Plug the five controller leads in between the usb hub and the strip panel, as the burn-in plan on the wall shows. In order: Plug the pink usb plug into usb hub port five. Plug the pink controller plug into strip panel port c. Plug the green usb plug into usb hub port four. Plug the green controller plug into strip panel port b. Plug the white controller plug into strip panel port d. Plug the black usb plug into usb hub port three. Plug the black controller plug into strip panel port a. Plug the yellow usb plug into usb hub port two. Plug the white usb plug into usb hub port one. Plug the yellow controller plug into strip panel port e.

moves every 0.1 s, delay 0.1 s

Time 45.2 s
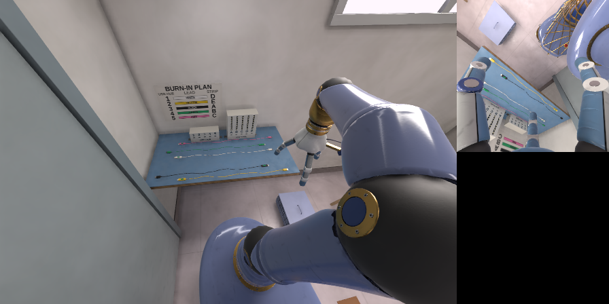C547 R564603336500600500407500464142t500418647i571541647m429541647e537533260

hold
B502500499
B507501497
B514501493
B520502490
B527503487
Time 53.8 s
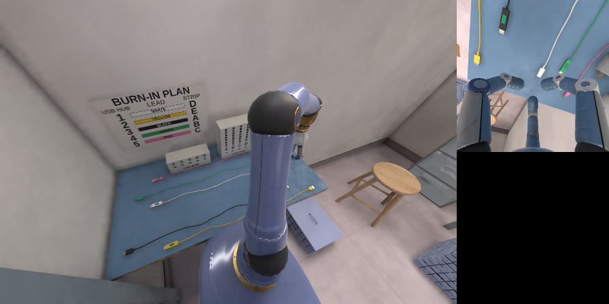C547 R573631374501600501479499598030t500477633i520511633m480511633e522542315

R500507516501519500500
R499506516501519500500
R499506517501518500500
R499505517501518500500
R497505517500519500500
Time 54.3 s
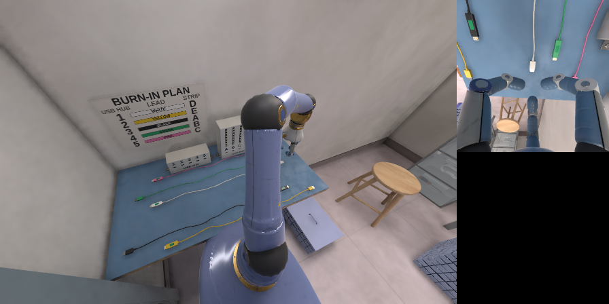C547 R573634382501600502510498599029t500478633i520511633m480511633e520547322

R497504516500519500500
R497504517501519500500
R497503517501519500500
R496503517500518500500
R496503517500518500500
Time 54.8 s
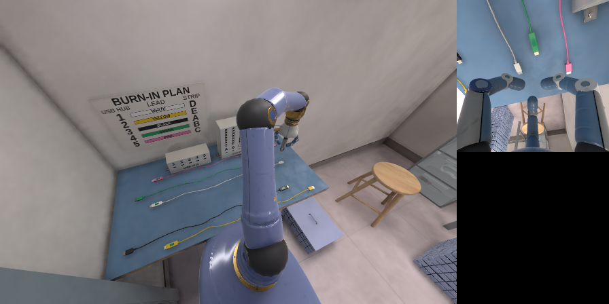C547 R571636392502600501547498588029t500478633i520511633m480511633e518555331

R497504517501519500500
R497504517501519500500
R497503517501518500500e497515513
R497503517501518500500
R496503517501519500500
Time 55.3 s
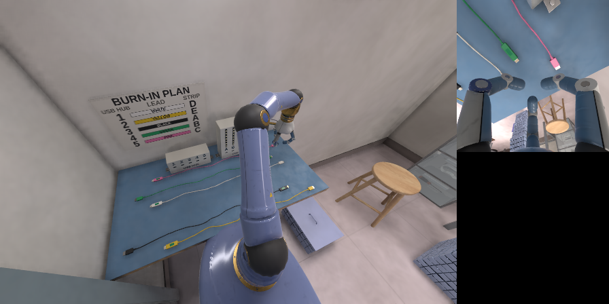C547 R569638400502600501572498569029t500478633i520511633m480511633e517561337

R496504517500519500500
R497504517500518500500
R497503516501517500500
R498501509501510500500
R499500503
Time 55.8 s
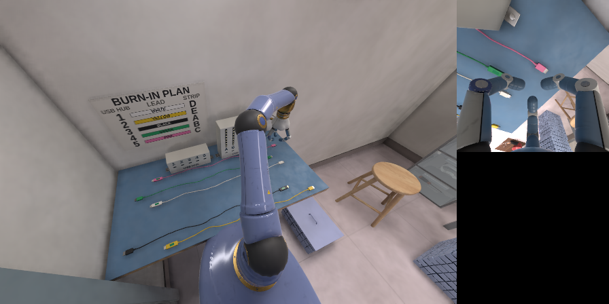C547 R568640409503600500591497542029t500478633i520511633m480511633e518569343

hold
hold
R500509504500502500500t500501500i498500500m502500500
R500519507500504500500t500502499i496499498m504499498
R501527508500504500500t500501500i498500500m502500500
R501528506501504500500
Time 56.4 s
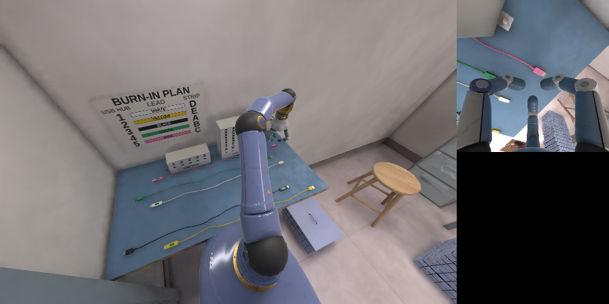C547 R567644411502600500592498539027t500478633i518511633m482511633e518572345

R500525504
R500520502
R500515501
R500510500t500502500i498498500m502498500
Rt500508500i496497500m504497500
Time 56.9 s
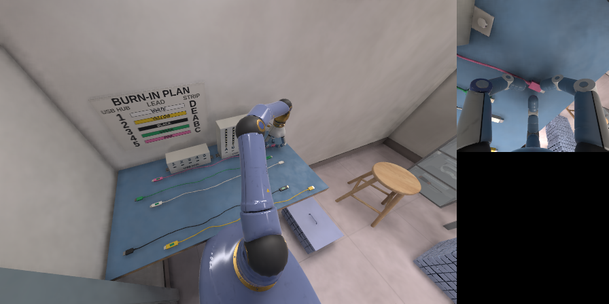C547 R568656413502600501593498536026t500479633i518511633m482511633e519578348

R499501500t500505500i495497500m505497500e496503501
R498500500t500504500i495497500m505497500
Rt500504500i495497500m505497500
R499500499t500501499i497498498m503498498
R499500499t500504497i493496495m507496495
